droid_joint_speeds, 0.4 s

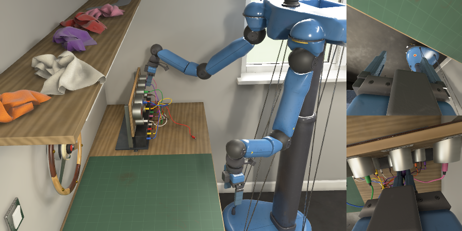R joints 38 42 72 7 -99 -21, 587 -586 1104, 27 -7 -96, -26 -97 -1, 11. L joints 25 9 105 0 -114 -25, 435 388 983, 0 0 -100, 0 -100 0, 94. Torso joints 801. Base. Camera 927 1391 1958, -21 -85 -48, -97 26 -3

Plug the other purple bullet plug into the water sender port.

[0.02, -0.07, 0.15, 0.01, -0.08, 0.00, 1.00, 0.01, 0.00, 0.01, 0.00, 0.00, -0.01, 0.00, 0.000, 0.000, 0.000, 0.003]
